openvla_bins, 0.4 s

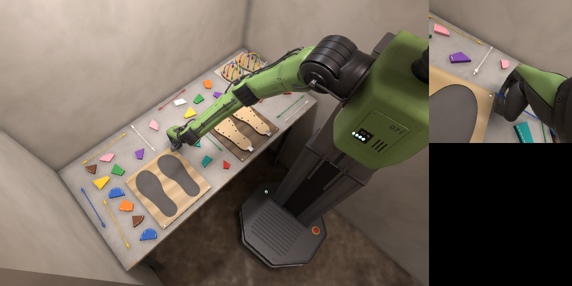R -186 7 1238, -9 54 84, -60 -70 38, 0, tips 18 35 106, 19 55 108, 6 44 65, -10 42 58. Base. Camera 1105, 1 -49 -87

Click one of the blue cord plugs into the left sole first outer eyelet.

135 139 116 135 129 108 0 128 128 128 128 128 128 128 128 128 128 128 128 128 128 128
